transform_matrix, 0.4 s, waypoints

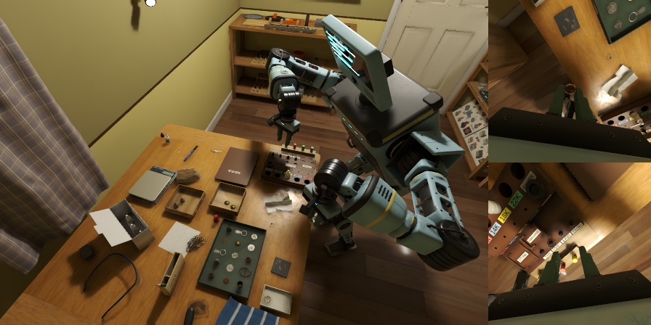R 420 -117 93, 1 1 -100, 46 -89 0, 36. L 488 319 145, 2 1 -100, 23 -97 -1, 20. Base. Camera 806 665 843, -17 -67 -72, -97 25 0
right matrix: 0.887 0.462 0.012 0.420 0.462 -0.887 0.006 -0.117 0.014 0.000 -1.000 0.093; gripper: 0.036
left matrix: 0.972 0.233 0.016 0.488 0.233 -0.973 0.011 0.319 0.018 -0.008 -1.000 0.145; gripper: 0.020
base: 0.000 0.000 0.000

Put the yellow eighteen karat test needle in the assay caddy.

right matrix: 0.873 0.488 0.003 0.409 0.488 -0.873 0.002 -0.129 0.004 0.000 -1.000 0.092
left matrix: 1.000 0.009 0.005 0.442 0.009 -1.000 0.001 0.277 0.005 -0.001 -1.000 0.163; gripper: 0.015
